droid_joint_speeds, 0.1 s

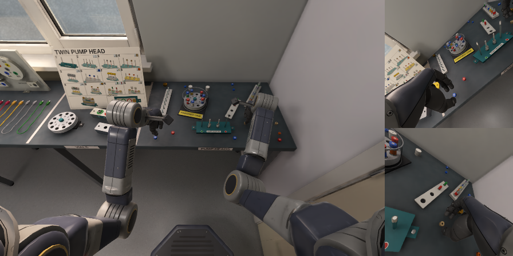R joints -16 40 37 71 -21 -67 -5, 632 -271 40, 0 0 -100, 96 -27 0, 25, tips 15 27 125, 24 66 126, 6 66 126, -10 40 66, -21 39 60. L joints 0 24 -9 110 3 -97 3, 495 141 129, -1 0 -100, -99 14 1, 20, tips 15 -29 125, 24 -64 126, 7 -64 125, -10 -41 66, -21 -39 60. Torso joints 581. Base. Head 0 52. Camera 109 0 635, 61 0 -79, 0 -100 0

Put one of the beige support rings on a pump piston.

[0.01, -0.12, 0.05, -0.05, 0.16, 0.18, -0.02, 0.74, 0.000, 0.000, 0.000, 0.000, 0.000, 0.000, 0.000, 0.000, 0.000, 0.000, 0.000, 0.000, 0.000, 0.000, 0.000, 0.00, 0.00, 0.00, 0.00, 0.00, 0.00, 0.00, 0.79, 0.000, 0.000, 0.000, 0.000, 0.000, 0.000, 0.000, 0.000, 0.000, 0.000, 0.000, 0.000, 0.000, 0.000, 0.000, 0.000, 0.000, 0.000, 0.00, 0.00, 0.00]
